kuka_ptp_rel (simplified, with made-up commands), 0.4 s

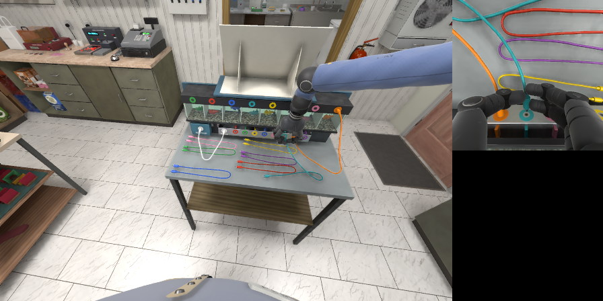R joints 106 34 -123 98 -62 3 66, 826 -221 73, 11 0 -99, 6 100 1, 1, tips 0 -15 159, 15 5 160, -15 13 161. Torso joints 741. Base. Camera 137 5 706, 68 9 -73, 13 -99 0

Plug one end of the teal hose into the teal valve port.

PTP_REL {A1 -0.60, A2 -0.39, A3 -0.08, A4 -0.51, A5 0.11, A6 -0.66, A7 0.47}
GRIP(0.0)
SET_thumb({thumb_x 0.0, thumb_y -6.1, thumb_z 4.2})
SET_index({index_x 0.0, index_y 4.9, index_z 3.4})
SET_middle({middle_x 0.0, middle_y 4.8, middle_z 3.2})
